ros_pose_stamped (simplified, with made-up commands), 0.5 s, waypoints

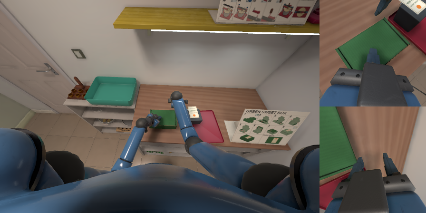R 641 -81 980, 41 0 -91, 91 6 41, 59. L 498 27 967, 56 -46 -68, -70 -71 -9, 0. Base. Camera 101 3 1735, 55 3 -83, 5 -100 0
right_pose: {position: {x: 0.6406, y: -0.0813, z: 0.9800}, orientation: {x: 0.671, y: 0.712, z: 0.145, w: 0.150}}
right_gripper: {position: 0.0593}
left_pose: {position: {x: 0.4982, y: 0.0272, z: 0.9673}, orientation: {x: 0.842, y: -0.365, z: 0.383, w: 0.110}}
left_gripper: {position: 0.0000}
base: {forward: 0.0000, left: 0.0000, turn_left: 0.000}

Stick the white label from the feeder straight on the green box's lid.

right_pose: {position: {x: 0.6289, y: -0.2128, z: 0.9775}, orientation: {x: 0.669, y: 0.743, z: -0.025, w: -0.011}}
left_pose: {position: {x: 0.5475, y: 0.0478, z: 0.9816}, orientation: {x: 0.739, y: -0.614, z: 0.244, w: 0.131}}
left_gripper: {position: 0.0003}
base: {forward: -0.0001, left: 0.0001, turn_left: 0.000}
